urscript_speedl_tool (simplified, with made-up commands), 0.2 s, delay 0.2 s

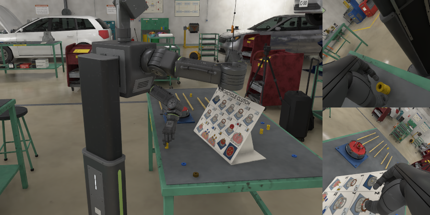R 314 366 1455, 0 100 0, -16 0 99, 15, tips 13 20 104, 13 58 105, 5 36 62, -8 34 55, -18 33 50. L 27 628 1338, 0 100 0, 36 0 93, 19, tips 13 -17 104, 13 -61 105, 5 -37 63, -8 -34 55, -17 -33 50. Base. Camera 1504, 0 31 95, 100 0 0

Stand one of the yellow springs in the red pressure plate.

right: speedl(in_tool([0.000, 0.000, 0.000, 0.00, 0.00, 0.00]), a=5)
right: rq_move(208)
right: set_thumb([0.000, 0.000, 0.000])
right: set_index([0.000, 0.000, 0.000])
right: set_middle([0.000, 0.000, 0.000])
right: set_ring([0.000, 0.000, 0.000])
right: set_little([0.000, 0.000, 0.000])
left: speedl(in_tool([-0.001, -0.002, -0.002, 0.01, 0.01, 0.00]), a=5)
left: rq_move(208)
left: set_thumb([0.004, -0.019, 0.001])
left: set_index([0.000, 0.015, 0.000])
left: set_middle([0.000, 0.000, 0.000])
left: set_ring([0.000, 0.000, 0.000])
left: set_little([0.000, 0.000, 0.000])
set_base([0.000, 0.000, 0.00])
